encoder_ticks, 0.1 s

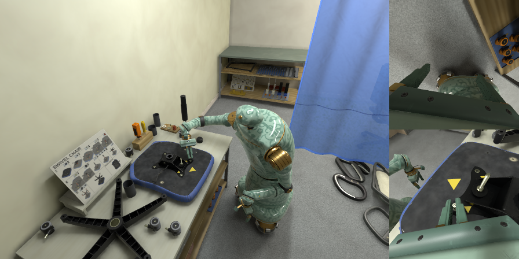R joints 86 52 -45 111 126 -88 -11, 604 -150 749, 11 70 -71, 99 -10 6, 9. L joints 3 -2 -2 130 53 -129 44, 365 195 428, -1 -15 -99, -8 -98 15, 110. Torso joints 20. Base. Camera 940 914 1745, -28 -78 -57, -93 37 -5
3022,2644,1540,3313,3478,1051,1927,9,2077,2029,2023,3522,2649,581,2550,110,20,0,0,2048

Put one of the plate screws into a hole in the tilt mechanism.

3011,2646,1541,3312,3472,1057,1917,7,2077,2029,2023,3522,2649,581,2550,110,20,0,0,2048
